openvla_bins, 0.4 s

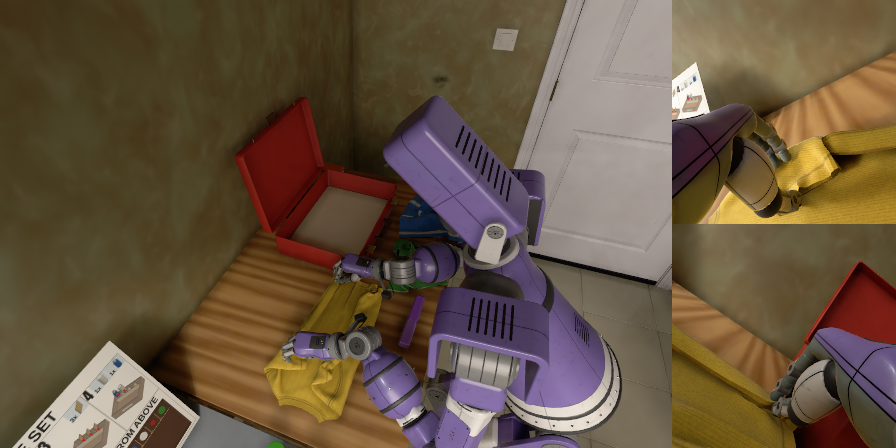R 8 172 1264, -49 48 72, -78 -61 -12, 0, tips 13 37 124, 21 48 125, 4 50 125, -12 47 121. L -97 347 1083, -35 58 73, 93 33 18, 34, tips 14 -22 124, 21 -71 126, 4 -72 125, -13 -71 121. Base. Camera 1009, -3 -74 -67

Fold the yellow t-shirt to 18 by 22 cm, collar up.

128 128 128 128 128 128 0 128 128 128 128 128 128 128 128 128 128 128 128 123 128 129 128 128 128 91 128 128 128 128 128 128 128 128 128 128 128 128 128 128 128
